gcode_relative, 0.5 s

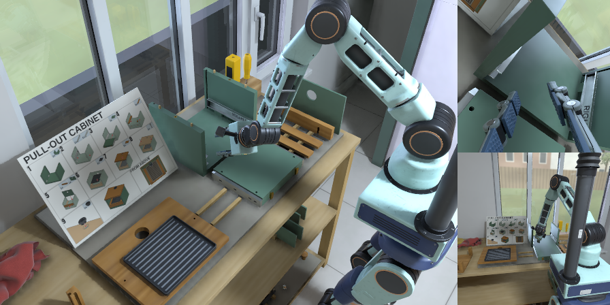R 594 110 108, 71 -18 -68, 53 -49 69, 48. Base. Camera -150 958 1119, 47 -56 -68, -77 -64 0

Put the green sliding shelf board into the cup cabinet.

G91 G1 X0.3 Y-18.2 Z-3.2 A12.8 B14.5 C-20.2 S48.0
